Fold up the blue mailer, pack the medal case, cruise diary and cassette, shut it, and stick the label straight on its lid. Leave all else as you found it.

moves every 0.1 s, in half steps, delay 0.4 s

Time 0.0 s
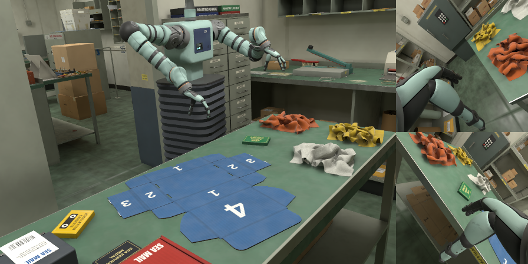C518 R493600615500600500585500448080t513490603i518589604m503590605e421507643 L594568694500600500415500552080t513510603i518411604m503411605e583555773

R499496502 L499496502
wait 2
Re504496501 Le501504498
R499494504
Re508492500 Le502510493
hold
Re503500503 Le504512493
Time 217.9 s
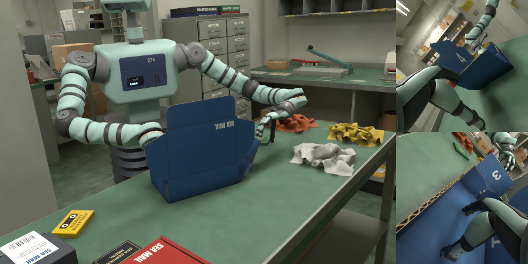C518 R480622499502600500591498540080t514494603i517589604m504590605e390571507 L551601528464586463560552561080t513511603i518411604m503411605e553579621

L449486473492512509500t500493500i500505500m500506500
L458488483493516506500t500495500i500503500m500505500
L468498489497518503500t500496500i500505500
L471504487499520502500t500486501i500510501m500506500
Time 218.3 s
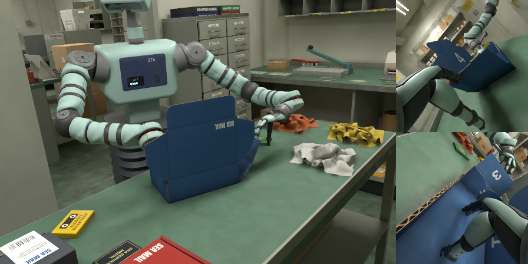C518 R480622499502600500591498540080t514494603i517589604m504590605e390571507 L546603524464586463560552561080t513508604i518416605m503413605e552581619

L471506487501520502500t500499500i500501500m500501500
Rm498501501 L468508484501514502500i500498500
L463510481500506500500
L461514482500504500500
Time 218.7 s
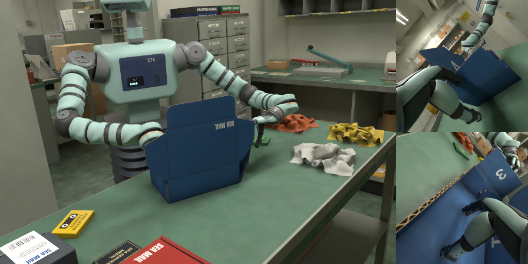C518 R480622499502600500591498540080t514494603i517589604m504590605e390571507 L536601520456582464564557552065t513499604i518422605m503421605e550583613

L461514482500504500500t500502500
L456508477500506500500
L449502475500508500500
L455500480501508498500i500496499
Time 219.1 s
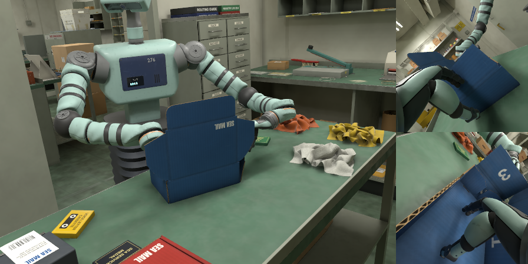C518 R480622499502600500591498541080t514494603i517589604m504590605e390571507 L529603517452582469569557545061t513497605i518424606m503423605e547584607

L466502485504506493500i501495499
L471502486505504490500i501496499
L473502487505504490500i500499500
L482504489508502483500i500501501
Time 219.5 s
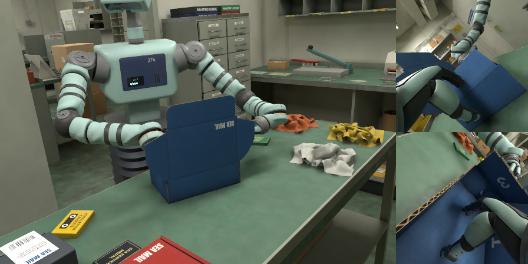C518 R480622499502600500591498541080t514494603i517589604m503589605e390571507 L519605512450582471570558541061t512499605i517427606m503423605e544586602

L490508493512500478500
L492508494514500475500i500501500
L492508494514500475500m501499501
Rm499501502 L496506495508500485500
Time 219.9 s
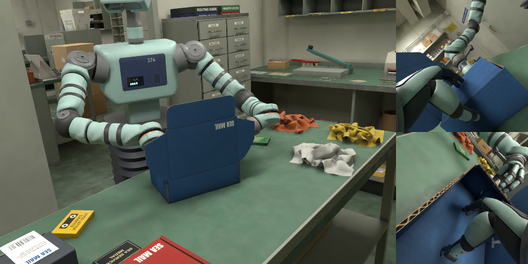C518 R480622499502600500591498541080t514494603i517589604m503590605e390571507 L512605510454585475575552540064t512499605i518421605m503423605e543585598

L499502498503500495500
Rt501500500
Lm500501500
hold
